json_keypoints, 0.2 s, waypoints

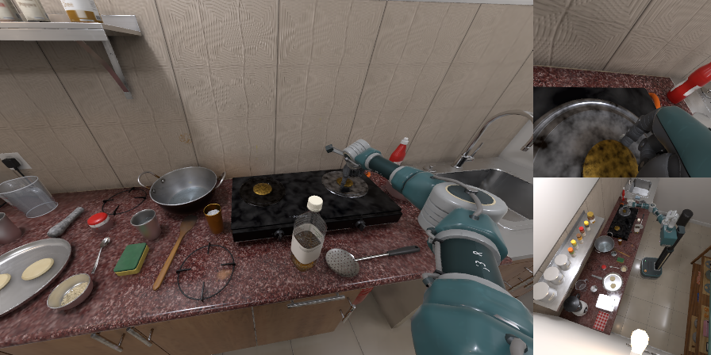R 617 -609 952, 4 1 -100, 53 -85 1, 46, tips 16 4 124, 15 86 125, 6 45 63, -10 43 56, -22 41 51. Base. Head -21 35. Camera 136 -38 1431, 76 -29 -58, -36 -93 0
{"arm": {"points": [612.2, -610.4, 1071.6, 599.2, -580.6, 951.4, 634.2, -637.1, 952.0], "thumb": [16.3, 3.7, 124.1], "index": [15.1, 85.6, 125.2], "middle": [6.4, 44.7, 63.1], "ring": [-10.5, 42.9, 56.0], "little": [-21.9, 41.5, 51.2]}, "base": [0.0, 0.0, 0.000], "head": [-0.368, 0.611]}

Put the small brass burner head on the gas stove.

{"arm": {"points": [613.3, -609.2, 1071.9, 596.5, -576.6, 951.6, 635.8, -640.5, 952.2], "thumb": [15.4, -3.3, 124.1], "index": [15.1, 95.6, 125.2], "middle": [6.4, 43.7, 67.1], "ring": [-10.5, 41.9, 60.0], "little": [-21.9, 40.5, 53.1]}, "head": [-0.365, 0.611]}
